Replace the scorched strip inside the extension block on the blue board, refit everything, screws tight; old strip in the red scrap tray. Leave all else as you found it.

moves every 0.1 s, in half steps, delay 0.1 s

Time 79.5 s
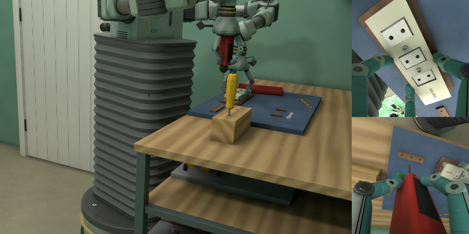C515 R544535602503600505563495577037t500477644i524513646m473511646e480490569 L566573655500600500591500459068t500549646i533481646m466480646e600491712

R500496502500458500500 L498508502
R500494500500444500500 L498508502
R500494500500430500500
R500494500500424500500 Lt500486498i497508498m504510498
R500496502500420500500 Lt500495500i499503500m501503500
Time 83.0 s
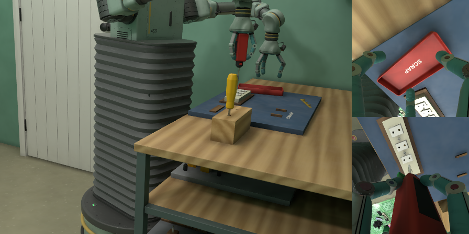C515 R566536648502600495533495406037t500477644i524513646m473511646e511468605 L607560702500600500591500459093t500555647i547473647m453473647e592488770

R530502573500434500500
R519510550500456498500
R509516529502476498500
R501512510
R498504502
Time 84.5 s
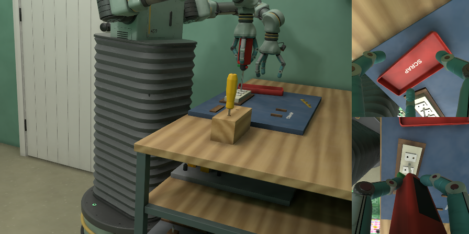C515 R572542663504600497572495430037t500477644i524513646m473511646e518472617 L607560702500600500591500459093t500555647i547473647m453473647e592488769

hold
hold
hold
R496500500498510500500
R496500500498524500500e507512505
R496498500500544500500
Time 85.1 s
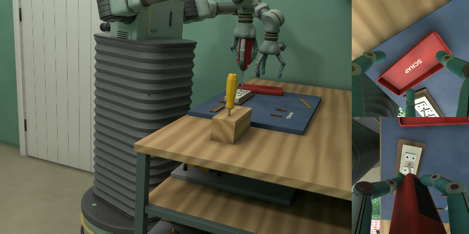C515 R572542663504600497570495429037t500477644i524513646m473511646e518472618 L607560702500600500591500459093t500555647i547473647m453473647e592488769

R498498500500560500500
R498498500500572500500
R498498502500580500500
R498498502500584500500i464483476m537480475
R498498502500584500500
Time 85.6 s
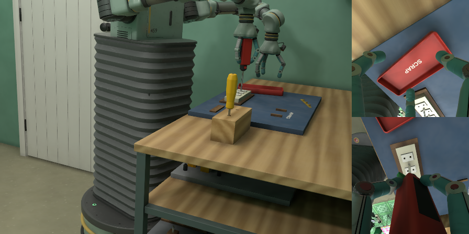C515 R572542664503600495531495405037t500477644i524513646m473511646e519474619 L607561702500600500591500459093t500555647i547473647m453473647e592487769

R498498500500584500500
R498498500500584500500
R498498500500584500500
R498498500500584500500
R498498498500584502500
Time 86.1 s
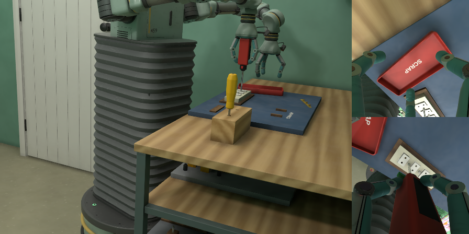C515 R573542664499600495466495406037t500477644i524513646m473511646e520475620 L607560702500600500591500459093t500555647i547473647m453473647e592487769

R498498498500584502500e507522505
R498498498502584500500
R496498500502584500500
R496498498500584500500
R498498498500584500500
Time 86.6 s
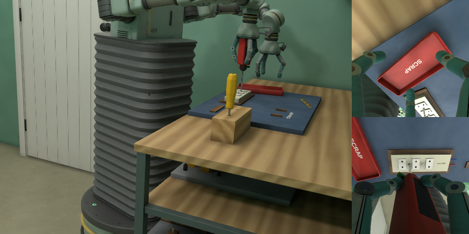C515 R573542663496600497415495448037t500477644i524513646m473511646e521478620 L607560702500600500591500459093t500555647i547473647m453473647e592487769

R498498498500584500500
R498498498502584500500
R496498498502584500500
R496498498502584500500i465481476m538481475
R496498498502584500500
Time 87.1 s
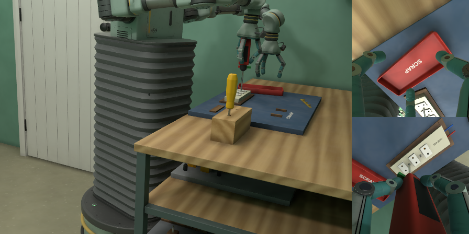C515 R573542663495600499400495505037t500477644i524513646m473511646e521481619 L607560702500600500591500459093t500555647i547473647m453473647e592487769

R496498498502586500500
R496498498502586500500e501530490
R496498498502584500500
R496498498502584500500
R496498498502584500500
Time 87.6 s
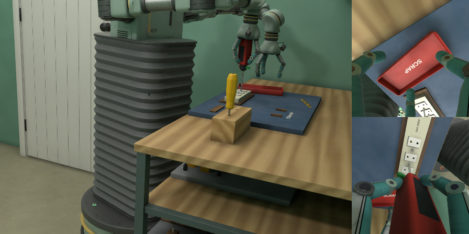C515 R573542663496600503430495571037t500477644i524513646m473511646e521486616 L607560702500600500591500459093t500555647i547473647m453473647e592487769

R494498499500584500500
R494498501500584500500
R494498501502584500500
R494498499502584500500
R494498499502584500500
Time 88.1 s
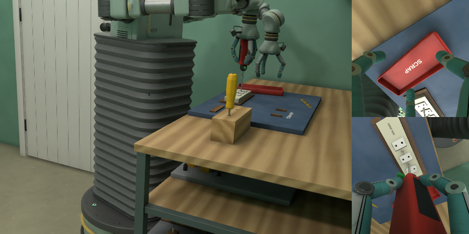C515 R573542663499600505488495599037t500477644i524513646m473511646e520490614 L607560702500600500591500459093t500555647i547473647m453473647e592487769

R494498501500584500500
R496498500500578500500
R496498500500570500500
R496498500500554500500
R496498500502538500500
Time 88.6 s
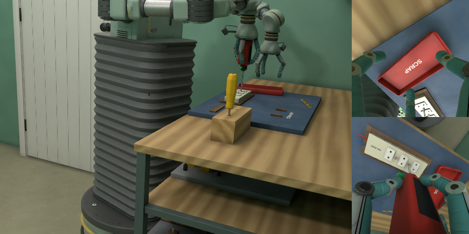C515 R573542662502600505549495587037t500477644i524513646m473511646e520494612 L607560702500600500591500459093t500555647i547473647m453473647e592487769

hold
R496498500500508500500
hold
hold
hold
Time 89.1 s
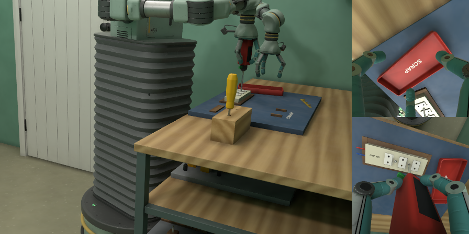C515 R572542663503600505564495577037t500477644i524513646m473511646e520495612 L607560702500600500591500459093t500555647i547473647m453473647e592487769

hold
R496502500
R496506500
R498508500
hold
R498508500
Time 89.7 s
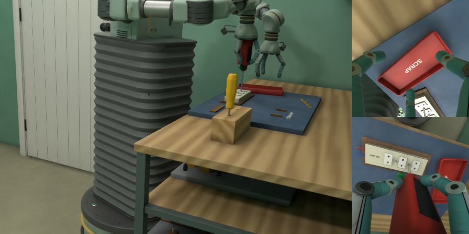C515 R572542663503600504564495577037t500477644i524513646m473511646e520495612 L607560702500600500591500459093t500555647i547473647m453473647e592487769

hold
R498510500
hold
hold
Rm539482475
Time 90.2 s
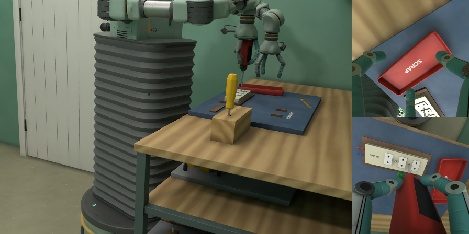C515 R572542663503600504564495577037t500477644i524513646m473511646e520495613 L607560702500600500591500459093t500555647i547473647m453473647e592487769

R496508498
hold
hold
R498510500
hold
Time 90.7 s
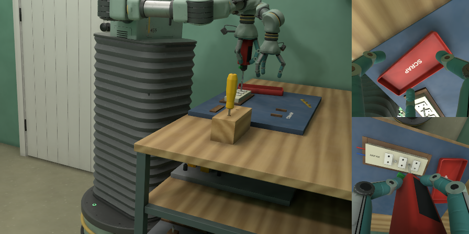C515 R572542662503600504564495577037t500477644i524513646m473511646e520495612 L607560702500600500591500459093t500555647i547473647m453473647e592487769

hold
hold
R498502500
R496494500
R496486500
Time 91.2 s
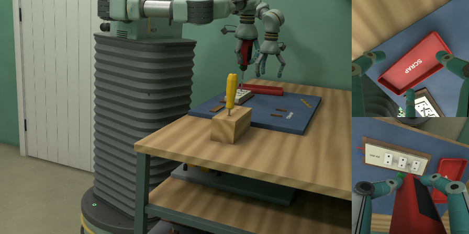C515 R572542663503600504564495577037t500477644i524513646m473511646e520495612 L607560702500600500591500459093t500555647i547473647m453473647e592487769

R496476498 L494496499
R493466493 L485496490
R488464483 L473498477
R476472458 L459500458
R465482431 L446502443
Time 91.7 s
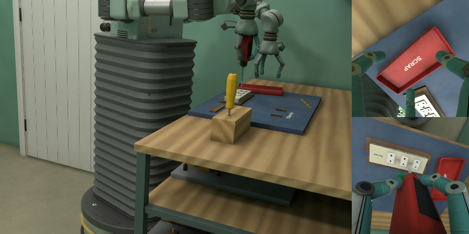C515 R572537661503600504564495577037t500477644i524513646m473511646e519491611 L605561700500600500591500459093t500555647i547473647m453473647e592487768

R454490406 L434502428
R449492395 L425502417
R446494391 L421504414e528488403
R447494393 L419504416
R447494393 L419504416
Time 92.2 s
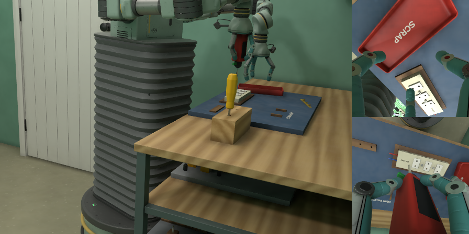C515 R562536639503600505564494577037t500477644i524513646m473511646e509491593 L590562682500600500591500459093t500555647i547473647m453473647e598485752

R447494393 L419504416
R447492393 L421504416
R449492393 L423504418
R451492400 L430506425
R457494414 L439508436e492508406
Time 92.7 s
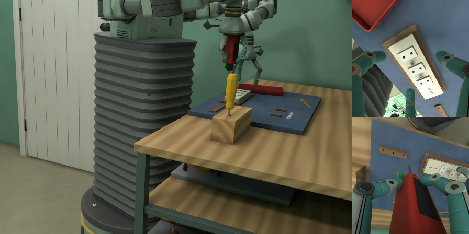C515 R550535614503600505563494577037t500477644i524513646m473511646e491490577 L572563663500600500591500459093t500555647i547473647m453473647e601485726

R467496437 L459516458
R478496458 L478520478
R488494479 L491516495
hold
hold
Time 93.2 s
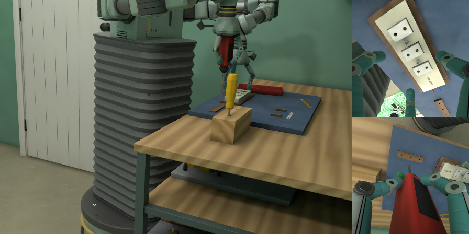C515 R545535602503600505563494577037t500477644i524513646m473511646e481489570 L565567655500600500591500459093t500555647i547473647m453473647e600487712

hold
hold
L498506500
L500518500500502500500
L500528500
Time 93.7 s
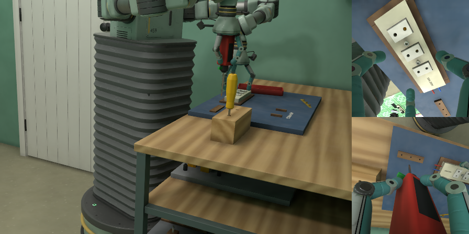C515 R545535602503600505564495577037t500477644i524513646m473511646e481489570 L565568655500600500591500459093t500555647i547473647m453473647e600488712

L502532500
L500528500
L498522500
R496496500
L498504502
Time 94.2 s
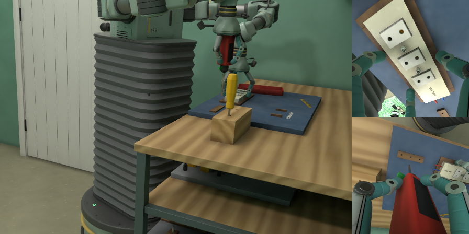C515 R545535602503600505564495577037t500477644i524513646m473511646e481489570 L566575655500600500591500458093t500555647i547473647m453473647e600492711

L498498502
Lt500496500i497502500m503502500
Lt500488499i490506498m510506498
hold
Lt500489495i490506494m511506494
Lt500498501i497502501m502502501
